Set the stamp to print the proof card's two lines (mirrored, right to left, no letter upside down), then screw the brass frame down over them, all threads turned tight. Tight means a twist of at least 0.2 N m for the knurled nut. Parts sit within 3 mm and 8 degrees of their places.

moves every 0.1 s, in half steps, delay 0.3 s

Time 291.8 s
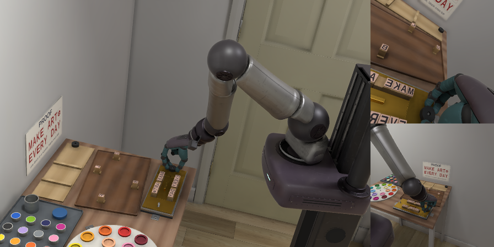C530 R525741593501600500415500553018t516530624i524564625m506561624r490543556l478541551e544617537

R497500498499644502500e519570406
R497500498500644500500
R497500500500644500500
R497500500501644498500
R497500500500644500500
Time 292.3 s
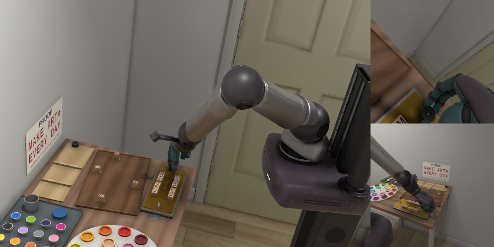C530 R525742593499600500500500600018t516530624i524564625m506561624r490543556l478541551e552622513

R498500503498644499500
R499500504498644499500
R499500504498644499500
R499500504498644499500
R501500506498644499500
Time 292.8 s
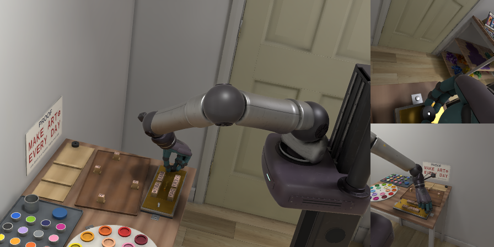C530 R525742592499600500585501552018t515530624i524564625m506562624r490543556l478541551e544636514

R501500506497642500500t502513497i499495499m500496499
R502500507497622500500t501504499i500498500m500499500
R502500507497596500500t500499500i500501500m500501500
R502500504498560499500t501497500i500503500m500503500
R502500504i500504500m500503500
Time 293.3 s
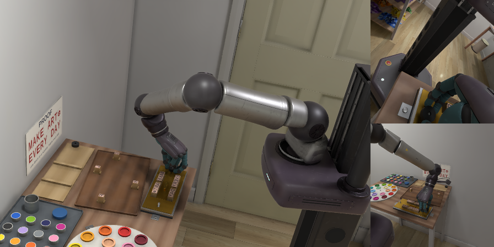C530 R525742592500600501590501456018t515530624i524564625m506562624r490543556l478541551e533640535

Ri500502500
Ri500499500
Rt500499500i500499500m500502500r500499502l500499502
Rt500498500i500501500r500498506l501498505
R502498501500488500500m500502500r500499504l500499504
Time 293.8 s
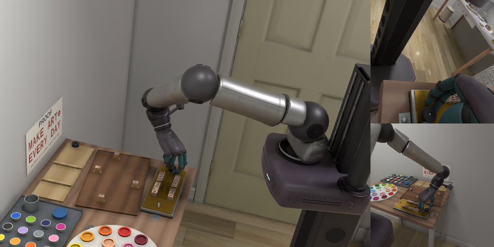C530 R525742593500600500569500428025t515527624i524568625m506566625r490543556l478541551e531639545

R502498501500466500500r500497504
R500498500500434500500r500498504l500500502e508508453
R501496498500400500500
R501496498500376500500
R501494498500362500500r500500502l500500502
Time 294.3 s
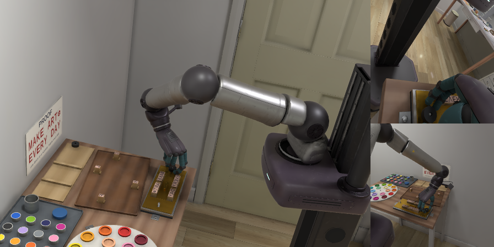C530 R525742593500600500576500435028t515525624i524568625m506568625r490540562l478540555e531639544

R501492498500358500500e551486388
R501492498500356500500r500501501
R501494498503354500500r500501501l501499501
R501496498503354500500
R501496498503354500500
